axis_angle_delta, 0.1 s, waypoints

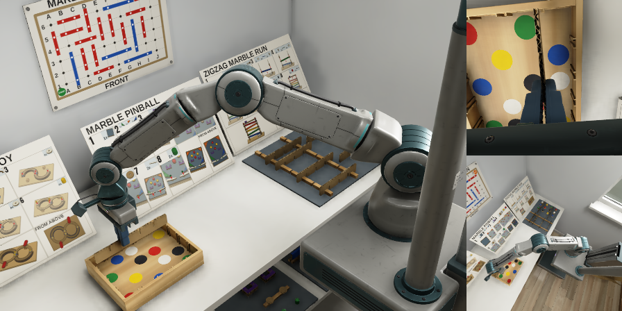R 544 451 852, -1 1 -100, 100 0 -1, 3. Base. Camera -375 842 1741, 63 -53 -57, -67 -74 -6

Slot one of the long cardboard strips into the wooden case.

position: 0.0 0.0 -1.5; rotation: 0.33 0.10 -0.94 0.1; gripper: 0.0
base: 0.0 0.0 0.0
